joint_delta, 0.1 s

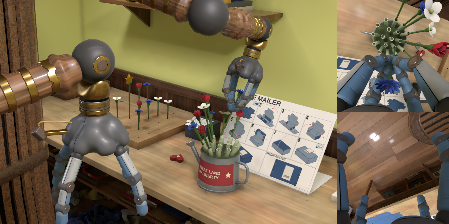R joints 66 61 -97 130 62 -103 -27, 497 -233 327, 0 0 -100, 0 100 0, 195, tips 0 -110 179, 109 0 179, 0 109 179, -109 0 179. L joints -7 77 103 98 -86 -93 -46, 485 558 287, -17 -26 -95, -65 -69 31, 0, tips 0 9 179, 10 0 179, 0 -11 179, -9 0 179. Torso joints 581. Camera 1037 -911 816, -46 82 -34, 87 49 2

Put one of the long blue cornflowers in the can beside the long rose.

L499498502500504502497499t500492495i489499494m501511494r512501493
